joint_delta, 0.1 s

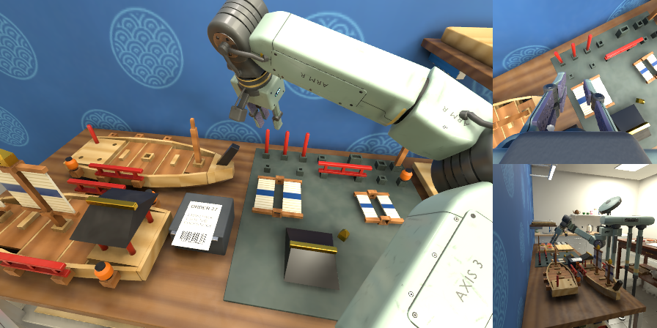R joints 26 112 -66 108 -93 104 -89, 687 228 222, 52 -2 -85, -12 -99 -5, 30. Torso joints 620. Base. Head 29 40. Camera 230 41 499, 67 37 -65, 48 -88 0

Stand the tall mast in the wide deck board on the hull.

R515515462440486524516500 B500500500 E500500
